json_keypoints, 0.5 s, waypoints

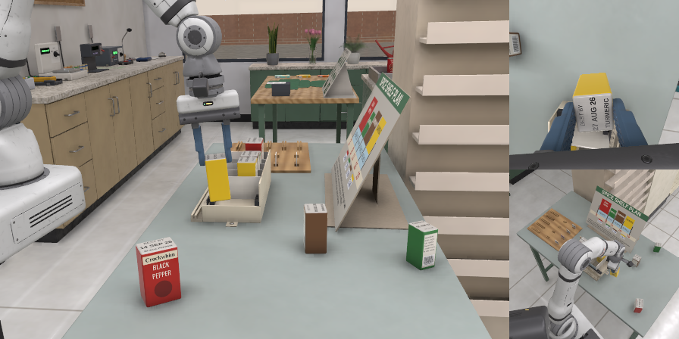R 124 -432 168, 1 -8 -100, -35 93 -8, 39. Base. Camera -710 -741 418, 92 26 -30, 26 -97 -2
{"arm": {"points": [123.1, -422.2, 287.7, 134.6, -459.1, 170.3, 113.7, -404.0, 165.8]}, "base": [0.0, 0.0, 0.000]}

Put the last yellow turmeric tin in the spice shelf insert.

{"arm": {"points": [242.2, -374.9, 317.6, 248.5, -414.0, 201.7, 240.1, -365.9, 195.4]}, "base": [0.1, 0.0, 0.000]}
